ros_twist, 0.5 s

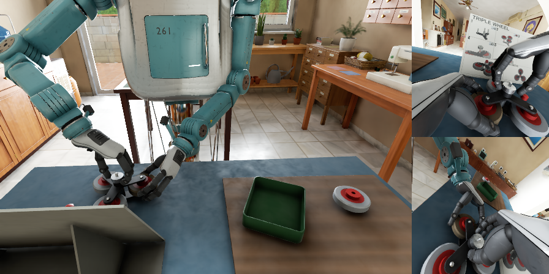R 423 -188 73, -1 0 -100, 43 90 -1, 37, tips 15 21 124, 24 73 125, 6 73 125. L 410 -126 27, 10 -82 -57, -99 -12 0, 73, tips 16 1 126, 24 -86 126, 7 -88 125. Base. Camera 904 -17 437, -87 12 -48, 14 99 -1

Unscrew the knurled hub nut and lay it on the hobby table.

right_twist: {linear: {x: -0.001, y: 0.001, z: 0.001}, angular: {x: 0.00, y: 0.00, z: -1.73}}
right_gripper: {position: 0.038}
right_thumb: {thumb_x: 0.000, thumb_y: 0.000, thumb_z: 0.000}
right_index: {index_x: 0.000, index_y: 0.000, index_z: 0.000}
right_middle: {middle_x: 0.000, middle_y: 0.000, middle_z: 0.000}
left_twist: {linear: {x: 0.000, y: 0.000, z: 0.000}, angular: {x: 0.00, y: 0.00, z: 0.00}}
left_gripper: {position: 0.058}
left_thumb: {thumb_x: 0.000, thumb_y: 0.000, thumb_z: 0.000}
left_index: {index_x: 0.000, index_y: 0.000, index_z: 0.000}
left_middle: {middle_x: 0.000, middle_y: 0.000, middle_z: 0.000}
cmd_vel: {linear: {x: 0.000, y: 0.000}, angular: {z: 0.000}}
